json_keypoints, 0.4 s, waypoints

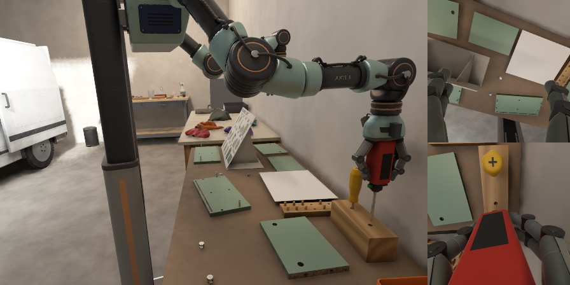R 506 -467 213, 3 0 -100, 96 -27 3, 36, tips 0 -31 144, 12 20 148, -12 25 145. L 588 127 374, 0 0 -100, 0 -100 0, 126, tips 0 75 145, 12 -74 147, -12 -74 147. Base. Camera -42 -891 458, 28 93 -25, 95 -30 -4
{"right": {"points": [502.5, -466.5, 332.9, 478.8, -459.4, 212.2, 532.8, -474.5, 213.7], "thumb": [0.0, -30.8, 144.3], "index": [11.5, 20.3, 147.6], "middle": [-11.5, 24.5, 145.3]}, "left": {"points": [588.5, 126.5, 494.4, 588.3, 53.6, 374.3, 588.2, 199.7, 374.5], "thumb": [0.0, 75.1, 145.4], "index": [11.5, -74.1, 146.5], "middle": [-11.5, -74.1, 146.5]}, "base": [0.0, 0.0, 0.000]}

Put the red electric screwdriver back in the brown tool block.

{"right": {"points": [502.3, -465.9, 324.1, 485.7, -460.8, 203.6, 525.4, -471.9, 204.7], "thumb": [0.0, -0.3, 132.8], "index": [11.5, -12.6, 132.7], "middle": [-11.5, 8.4, 140.2]}, "left": {"points": [588.3, 126.4, 494.5, 588.1, 53.4, 374.5, 588.1, 199.5, 374.6]}, "base": [0.0, 0.1, 0.000]}
